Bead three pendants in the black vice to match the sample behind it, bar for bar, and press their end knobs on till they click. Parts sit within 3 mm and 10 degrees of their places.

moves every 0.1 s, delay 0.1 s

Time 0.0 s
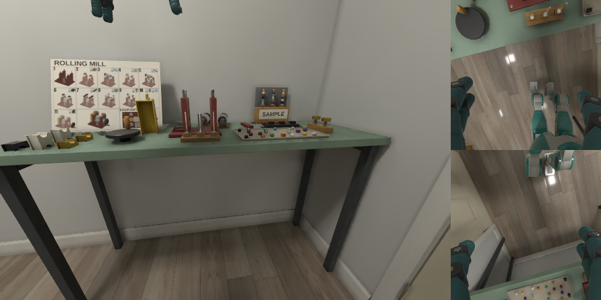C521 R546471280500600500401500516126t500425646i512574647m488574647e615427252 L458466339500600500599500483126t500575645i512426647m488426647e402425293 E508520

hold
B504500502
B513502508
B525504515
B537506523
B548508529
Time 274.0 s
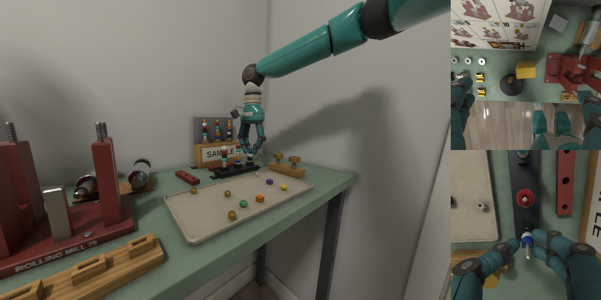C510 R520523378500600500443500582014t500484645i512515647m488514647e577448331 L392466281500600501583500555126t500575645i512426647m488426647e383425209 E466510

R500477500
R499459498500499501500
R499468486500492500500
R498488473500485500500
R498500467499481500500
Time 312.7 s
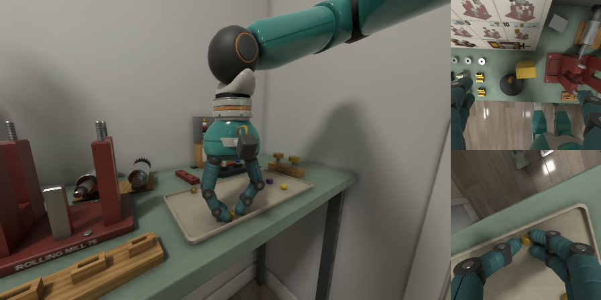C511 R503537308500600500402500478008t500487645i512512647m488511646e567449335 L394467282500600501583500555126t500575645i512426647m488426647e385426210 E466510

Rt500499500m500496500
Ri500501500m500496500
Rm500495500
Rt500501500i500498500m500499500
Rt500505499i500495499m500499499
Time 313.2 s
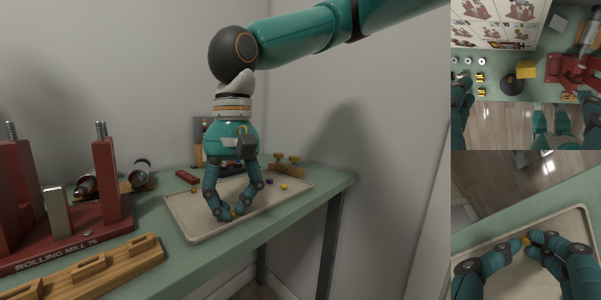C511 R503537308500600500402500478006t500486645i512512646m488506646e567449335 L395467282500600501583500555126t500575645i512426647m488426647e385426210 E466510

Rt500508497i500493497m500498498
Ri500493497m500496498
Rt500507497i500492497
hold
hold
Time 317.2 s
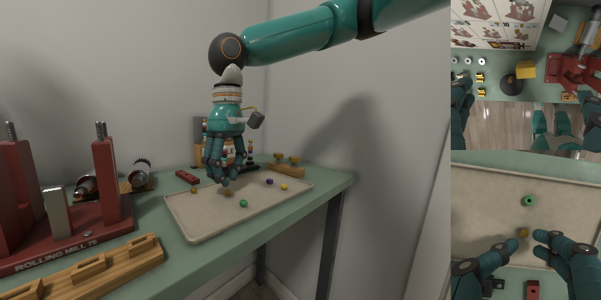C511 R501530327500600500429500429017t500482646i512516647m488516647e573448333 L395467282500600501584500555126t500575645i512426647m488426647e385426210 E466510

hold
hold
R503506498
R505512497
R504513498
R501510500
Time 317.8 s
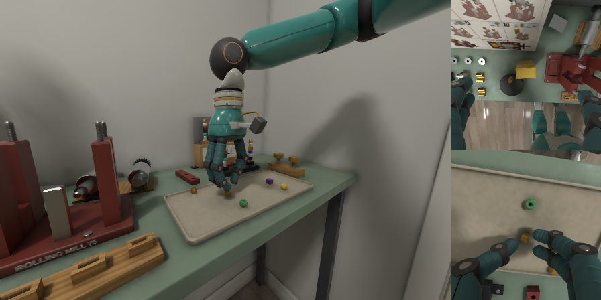C511 R503533326500600500429500429017t500482646i512516647m488516647e573450333 L395467282500600501583500555126t500575645i512426647m488426647e385426210 E466510

R500509500
R500508500
R500507500
R500505500
hold
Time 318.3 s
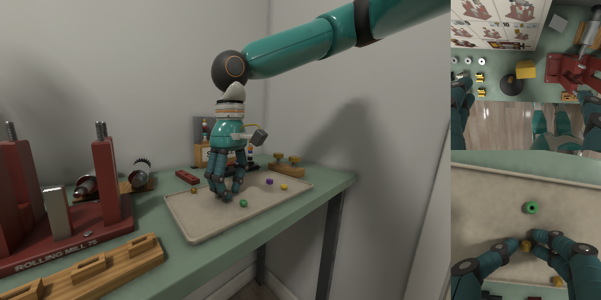C511 R503537326500600500429500429017t500482645i512516647m488516647e572451334 L395467282500600501583500555126t500575645i512426647m488426647e385426210 E466510

hold
Rt500504500i500496500m500496500
Rt500505500i500495500m500495500
Ri500495500m500495500
Rt500505500i500495500m500495500
Rt500505500i500495500m500495500
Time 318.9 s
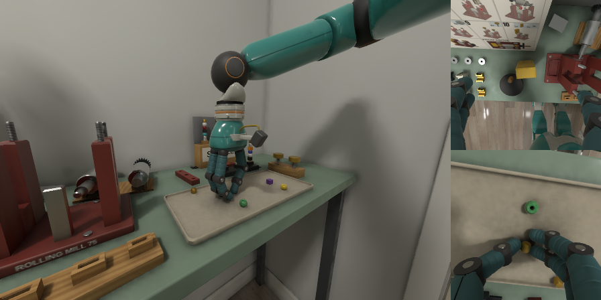C511 R503537326500600500429500429009t500486646i512511647m488512647e572451334 L395467282500600501583500555126t500575645i512426647m488426647e385426210 E466510

Rt500503500i500495500m500499500
Rt500500499i500495500
Rt500503499i500499500m500497499
Rt500506498i500498498m500495498
hold
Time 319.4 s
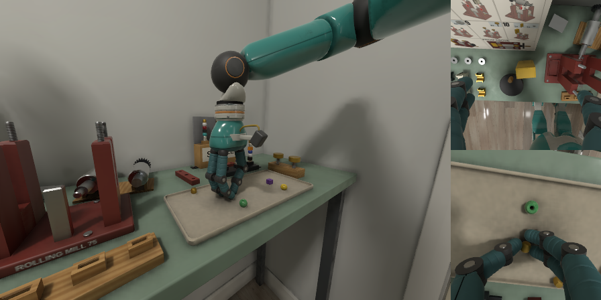C511 R502537326500600500429500429004t500488645i512506646m488511647e572451334 L395467282500600501583500555126t500575645i512426647m488426647e385426210 E466510

R501503500500500500500i500499499
hold
hold
R500501500
R500500500
R500498500
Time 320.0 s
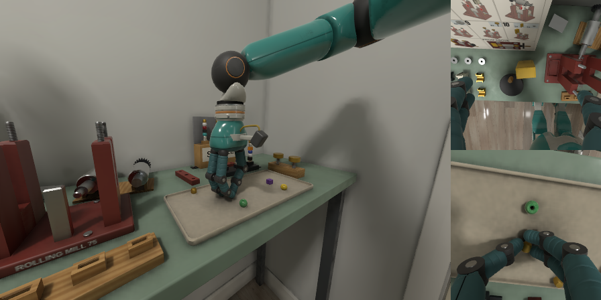C511 R503537326500600500429500429003t500489645i512505645m488512647e572451334 L395467282500600501583500555126t500575645i512426647m488426647e385426210 E466510

R500496500e501496499
R500493500t500503499m500494498e501494498
R500489500e503495498
R500487499e504496498
R500488500e502493497
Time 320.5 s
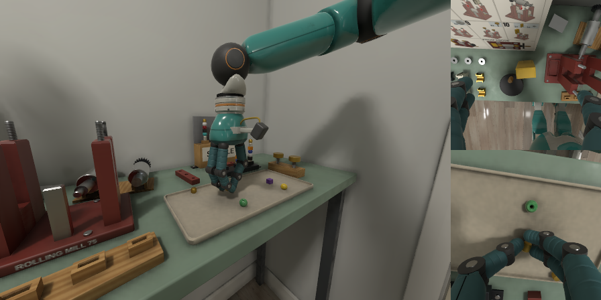C511 R503533326500600500429500429003t500489645i512505645m488511647e573449333 L395467282500600501584500555126t500575645i512426647m488426647e385426210 E466510

R500494500e501497499
Re501499500
R500500500
hold
R499499500499500500500
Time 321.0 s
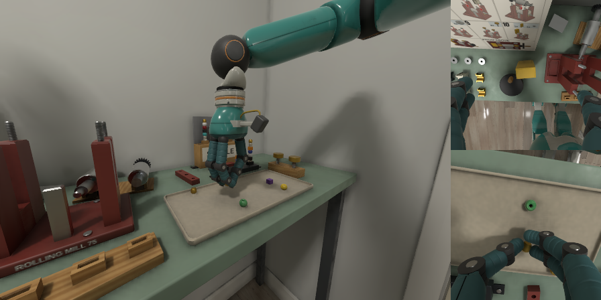C511 R503531326500600500429500429003t500489645i512505645m488511647e573448332 L394467282500600501584500555126t500575645i512426647m488426647e385426210 E466510

R498497498494499498500
R497495495489499496500
R496494493487499495500
R495494493487499495500
R495495493487498495500
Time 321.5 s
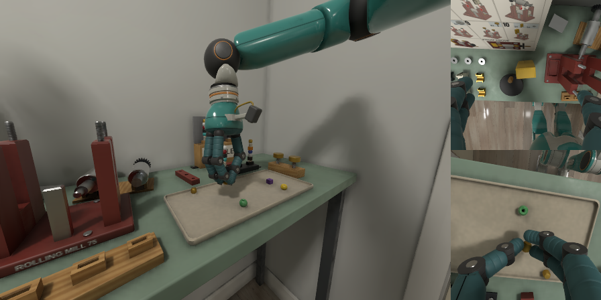C511 R501528322508598480430491429003t500489645i512505645m488511647e569448334 L395467282500600501583500555126t500575645i512426647m488426647e385426210 E466510

R495496493486498495500
R496497493486499495500
R496498493487499495500
R496500493487499494500
R496501494487499494500e481506504
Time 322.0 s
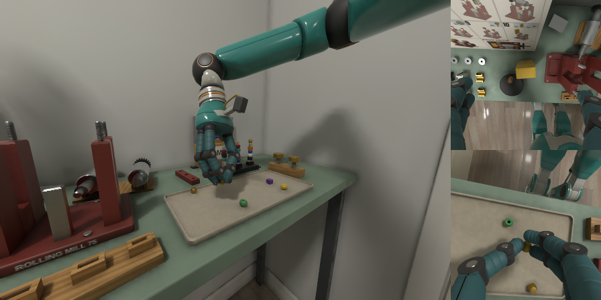C511 R499527318518588456430480431003t500489645i512505645m488511647e561452337 L395467282500600501583500555126t500575645i512426647m488426647e385426210 E466510

R496502493487499494500
R495503493488499495500
R495505493487499495500
R496506493487498494500
R496508493487498494500
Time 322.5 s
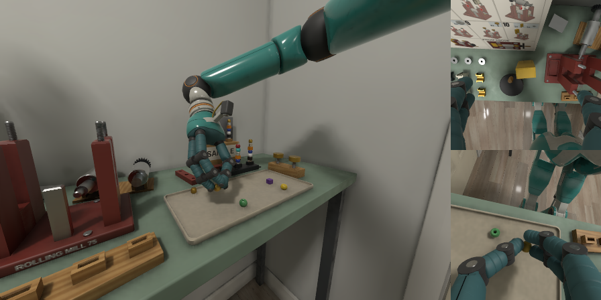C511 R497528314527574438430471435003t500489645i512505645m488511647e550458339 L395467282500600501583500555126t500575645i512426647m488426647e385426210 E466510

R496509493487499494500
R496509493487499494500
R495510493488499494500
R495511493488499494500e479519499
R496510493488499495500e481518498
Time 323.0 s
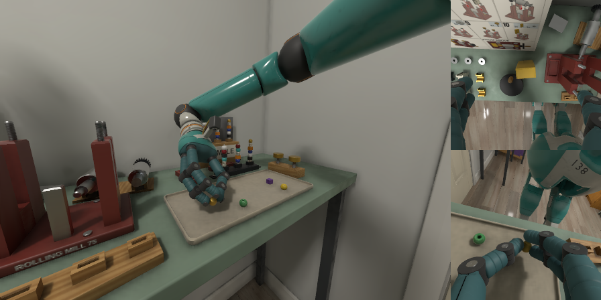C511 R494533310536553423427464441003t500489645i512505645m488511647e540469339 L395467282500600501584500555126t500575645i512426647m488426647e385427210 E466510

R498506495493499497500
R499502498498500499500
hold
R500500500500500500500
hold
R500503500
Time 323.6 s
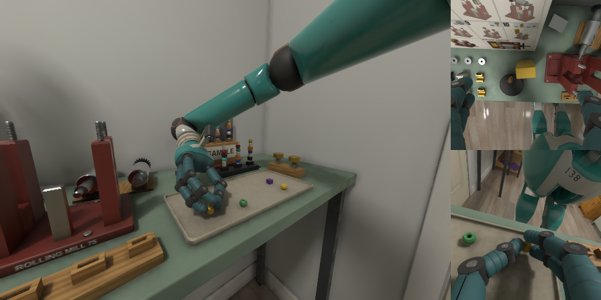C511 R494535308538547420427463443003t500489645i512505645m488511647e537472339 L394467282500600501584500555126t500575645i512426647m488426647e385426210 E466510

R500505500
R500505500
R500503500
hold
R500501500
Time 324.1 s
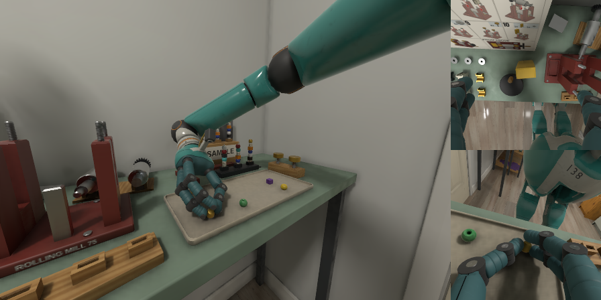C511 R494537308538547420427463443003t500489645i512505645m488511647e536474339 L395467282500600501583500555126t500575645i512426647m488426647e385426210 E466510

R500502500
hold
R500501500
R500500500
hold
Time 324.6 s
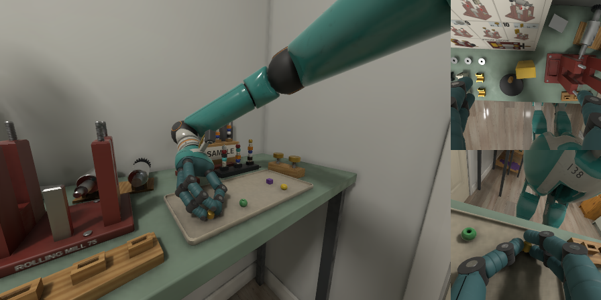C511 R494537308538547420427463443003t500489645i512505645m488511647e536474339 L395467282500600501583500555126t500575645i512426647m488426647e385426210 E466510

hold
hold
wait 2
Rt500502499m500496499
Rt500501500m500499500
Rt500499500i500501500m500501500
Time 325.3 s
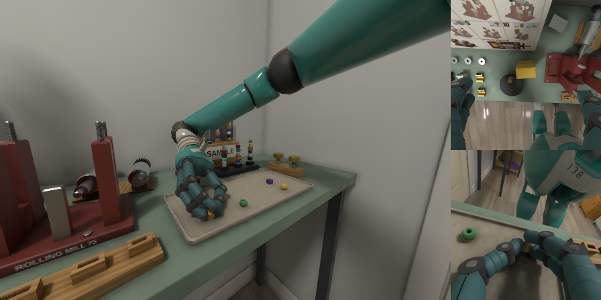C511 R494537309538547420427463443003t500489646i512505645m488512647e536474339 L395467282500600501583500555126t500575645i512426647m488426647e385426210 E466510

Rt500497500i500503500m500502500
R500499500t500496500i500504500m500504500
Rt500494500i500508501m500505500
R500499500i500508501
Ri500507501
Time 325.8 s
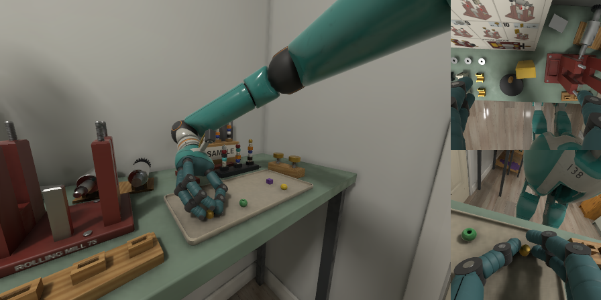C511 R494537309538547420427463443014t500483646i512512646m488517647e537474339 L395467282500600501583500555126t500575645i512426647m488426647e385426210 E466510

hold
Ri500503500m500500499
R500499500
R500494500t500498500i500501500
R500489500t500499500
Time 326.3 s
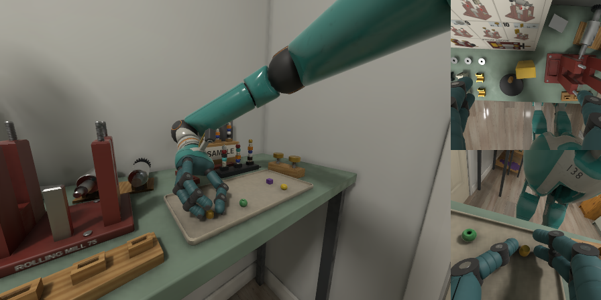C511 R494536309538547420427463443018t500482646i512517646m488517646e537473339 L395467282500600501584500555126t500575645i512426647m488426647e385426210 E466510

R500486500
R500486500t500501500
R500492500
R500497500
hold
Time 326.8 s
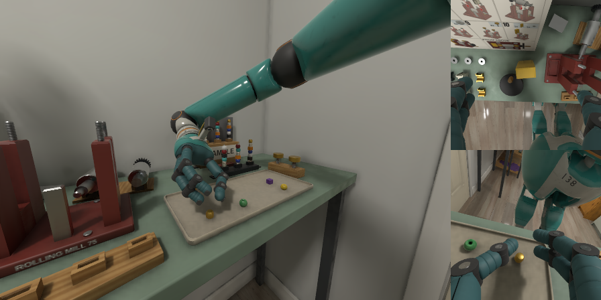C511 R494530309538547420427463443018t500482645i512517646m488517646e538471339 L394467282500600501583500555126t500575645i512426647m488426647e385426210 E466510

hold
R500500500503503499500t500502500i500498500m500497500
R500499500507507499500t500503499m500498500
R501497500510509499500t500502500i500498500m500498500
R501497499512511498500t500503499
R501497499513512498500t500499500i500501500m500501500e519478499
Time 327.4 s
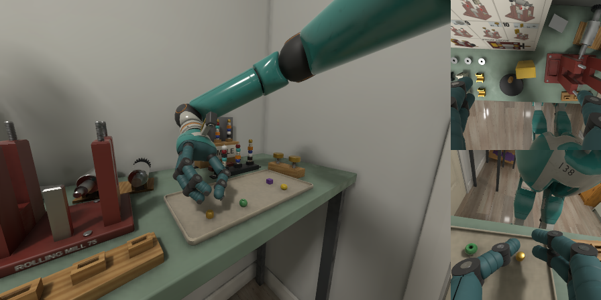C511 R494530308527559424418474450013t500485645i512515646m488515646e545465339 L395467282500600501583500555126t500575645i512426647m488426647e385426210 E466510

R500497499513512498500t500502499i500498499m500498499
R500499499513512498500t500499500i500499500m500499500
R500501498513512498500t500500501
R500500499513512499500i500500501m500500501
R500500499513512499500
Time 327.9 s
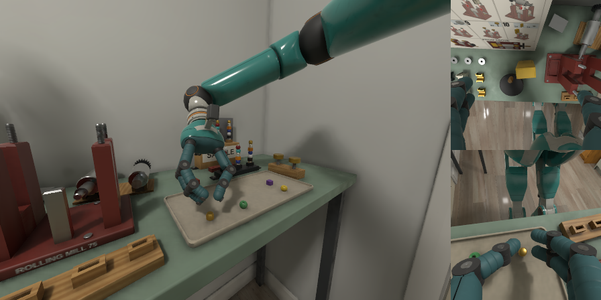C510 R491529308515575435408486463013t500484645i512514646m488514646e551455339 L392467281500600501583500555126t500575645i512426647m488426647e383425209 E466510

R501500499514512498500
R500501499514512498500
R500501499513512498500
R500501498513512498500
R500501498513512499500e506486495
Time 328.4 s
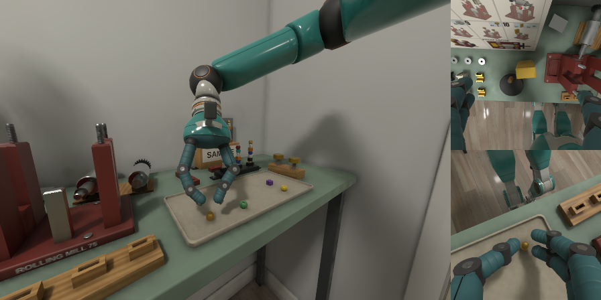C510 R491530308505589454402497482013t500484646i512515647m488514647e558449336 L392467281500600501583500555126t500575645i512426647m488426647e383425209 E466510

R500501499513512499500
R500501499513512498500
R500501499513512498500
R500501498513512498500
R500501498513513498500e493485495
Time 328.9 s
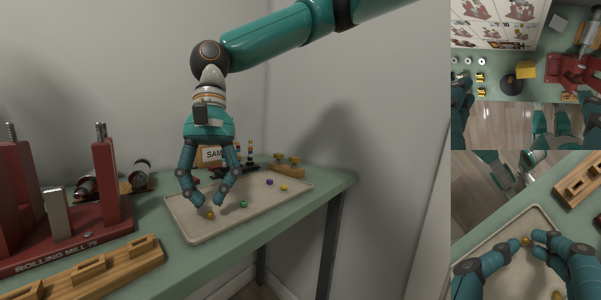C510 R491530308500598479400501507013t500484646i512514647m488514647e558441334 L392466281500600501583500555126t500575645i512426647m488426647e383425209 E466510

R500502498513513498500
R500502499513512498500
R500501499511510498500
R500501499509508499500
hold
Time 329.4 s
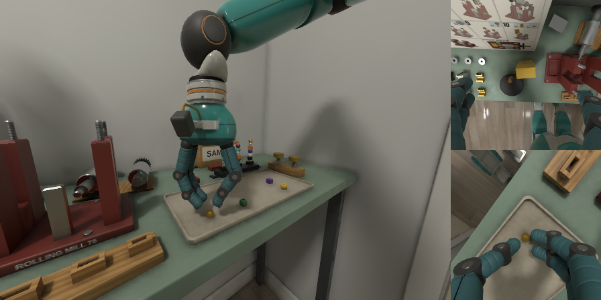C511 R493532308500600498403500525013t500484646i512514647m488514647e554436332 L395467282500600501583500555126t500575645i512426647m488426647e385426210 E466510

hold
hold
R503503500500501499500
R505505500
R504506500
R501506501
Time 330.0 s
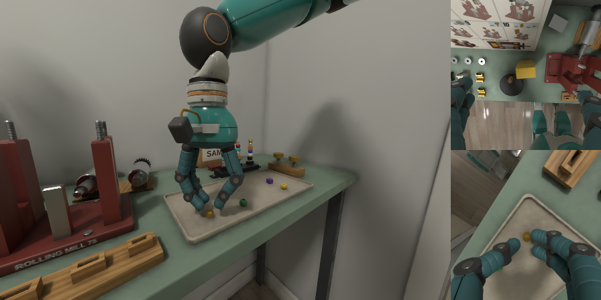C511 R495534308501600500404501527013t500484646i512514647m488514647e554437332 L395467282500600501584500555126t500575645i512426647m488426647e385426210 E466510

R500508501
R500510500
R500508500
R500505500
R500503500
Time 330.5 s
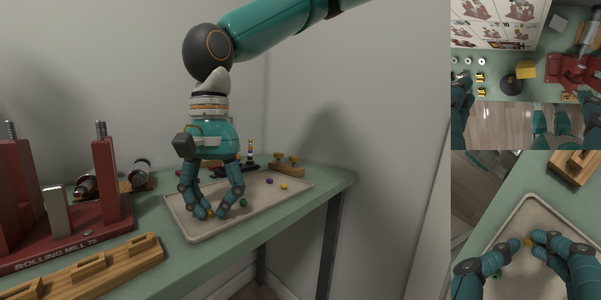C511 R495537308501600500404501527013t500484646i512514647m488514647e553438333 L395467282500600501583500555126t500575645i512426647m488426647e385426210 E466510

hold
R500503500500500500500i500501500m500501500
hold
Rt500505500i500496500m500496500
Ri500495500
Rt500505500m500495500
Rt500506500i500495500m500495500
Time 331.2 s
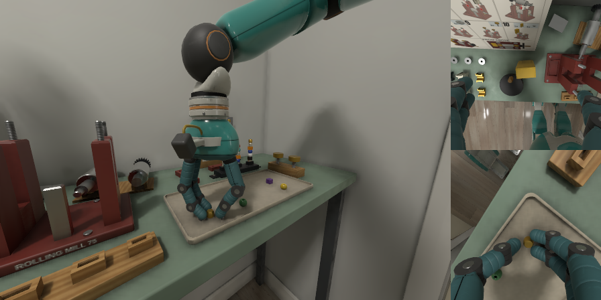C511 R495537308501600500404501527008t500486646i512511647m488511647e552438333 L395467282500600501583500555126t500575645i512426647m488426647e385426210 E466510

Rt500506500i500495500m500495500
Rt500501499i500495500m500499500
Rt500504498i500499499m500498499
Rt500507497i500497498m500496498
Rt500511495i500496497m500494497
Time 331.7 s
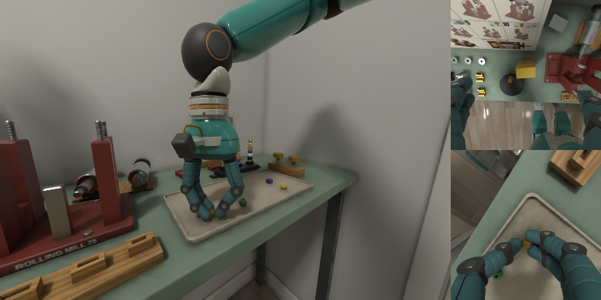C511 R495537308501600500404501527004t500487646i512507647m488509647e552438333 L394467282500600501583500555126t500575645i512426647m488426647e385426210 E466510

Rt500511496
hold
hold
R500500501m500494498
R500496502
R501484506500504501500
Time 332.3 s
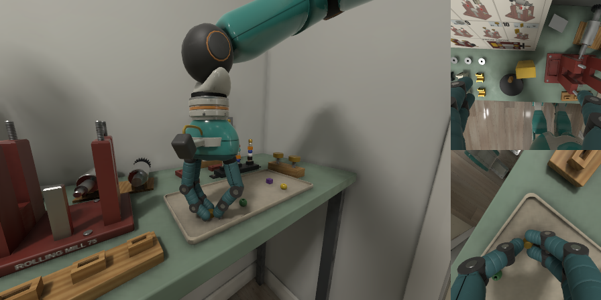C511 R495537308501600500404501527001t500490645i512507646m488509646e553438333 L394467282500600501583500555126t500575645i512426647m488426647e385426210 E466510

R503472513500509500500e521486493
R507466525500512500500e528486490
R509466536500513500500
R511472543500514500500
R512477547500514500500
